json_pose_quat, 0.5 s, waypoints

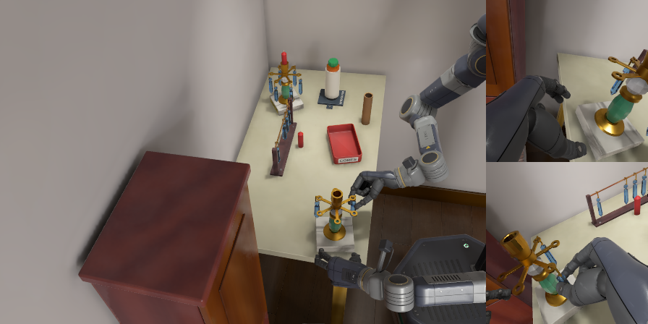R 475 20 123, 67 51 -54, 60 -80 0, 0, tips 16 36 125, 16 57 126, 6 44 68, -10 41 60, -21 40 55. L 548 155 72, -4 -77 -64, -99 12 -9, 76, tips 15 -1 125, 24 -92 126, 6 -92 125, -10 -40 66, -21 -39 60. Base. Camera 724 829 1215, 5 -68 -73, -99 5 -11
{"right": {"position": [0.475, 0.020, 0.123], "rotation": [0.154, -0.833, -0.279, -0.452], "gripper": 0.000, "thumb": [0.016, 0.036, 0.125], "index": [0.016, 0.057, 0.126], "middle": [0.006, 0.044, 0.068], "ring": [-0.010, 0.041, 0.060], "little": [-0.021, 0.040, 0.055]}, "left": {"position": [0.548, 0.155, 0.072], "rotation": [0.289, 0.588, -0.690, 0.308], "gripper": 0.076, "thumb": [0.015, -0.001, 0.125], "index": [0.024, -0.092, 0.126], "middle": [0.006, -0.092, 0.125], "ring": [-0.010, -0.040, 0.066], "little": [-0.021, -0.039, 0.060]}, "base": [0.000, 0.000, 0.000]}

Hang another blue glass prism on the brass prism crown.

{"right": {"gripper": 0.009, "thumb": [0.016, 0.028, 0.125], "index": [0.015, 0.064, 0.126], "middle": [0.006, 0.044, 0.069], "ring": [-0.010, 0.041, 0.061], "little": [-0.021, 0.040, 0.056]}, "left": {"position": [0.548, 0.156, 0.072], "index": [0.024, -0.091, 0.126], "middle": [0.007, -0.092, 0.126]}}
